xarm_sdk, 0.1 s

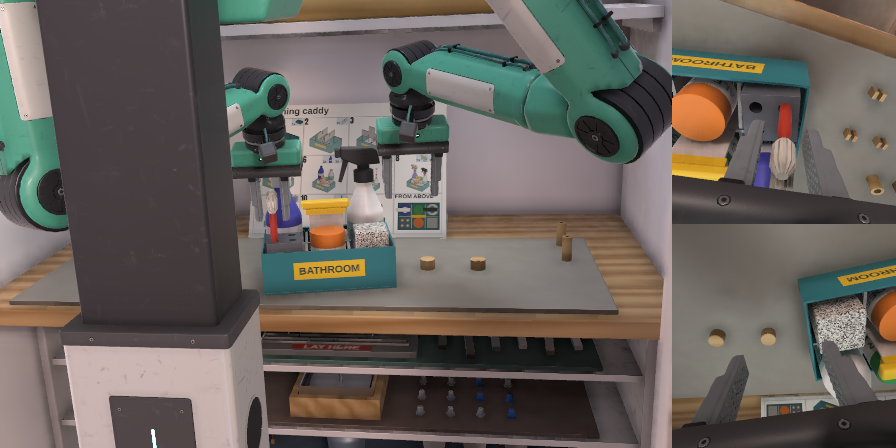R 398 -230 982, 26 5 -96, -17 99 0, 64. L 374 1 949, 19 2 -98, -11 99 0, 34. Base. Camera -858 -316 1287, 95 16 -28, 15 -99 -5
right.set_servo_cartesian([398.4, -230.4, 981.9, 179.9, 15.3, -170.2])
right.set_gripper_position(497)
left.set_servo_cartesian([373.9, 0.6, 949.4, -180.0, 11.2, -173.6])
left.set_gripper_position(261)
base.move(0.0, 0.0, 0.0)

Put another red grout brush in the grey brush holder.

right.set_servo_cartesian([397.9, -230.6, 982.0, 179.9, 15.3, -170.2])
left.set_servo_cartesian([368.4, 3.8, 995.4, -179.8, 11.1, -173.8])
base.move(0.1, 0.0, 0.0)
